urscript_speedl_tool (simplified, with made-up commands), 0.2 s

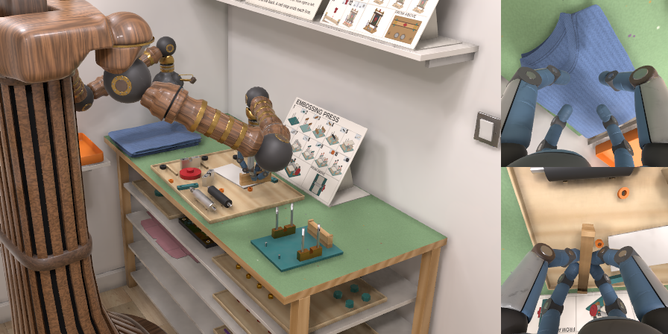R 29 947 2094, 0 100 0, 31 0 95, 18, tips 0 -20 177, 19 5 176, 5 17 177, -17 -6 176. L -340 894 2620, 0 100 0, 63 0 -78, 70, tips 0 45 179, 45 0 179, 0 -45 179, -45 0 179. Base. Camera 1030, 0 40 92, 100 -1 0

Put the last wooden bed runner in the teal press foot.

right: speedl(in_tool([-0.041, -0.123, -0.144, -0.01, -0.01, 0.47]), a=5)
right: rq_move(251)
right: set_thumb([0.000, 0.000, 0.000])
right: set_index([0.000, -0.011, 0.000])
right: set_middle([0.000, 0.000, 0.000])
right: set_ring([-0.001, 0.007, -0.003])
left: speedl(in_tool([0.001, -0.002, 0.002, 0.00, 0.00, 0.00]), a=5)
left: rq_move(164)
left: set_thumb([0.000, 0.000, 0.000])
left: set_index([0.000, 0.000, 0.000])
left: set_middle([0.000, 0.000, 0.000])
left: set_ring([0.000, 0.000, 0.000])
set_base([0.000, 0.000, 0.00])
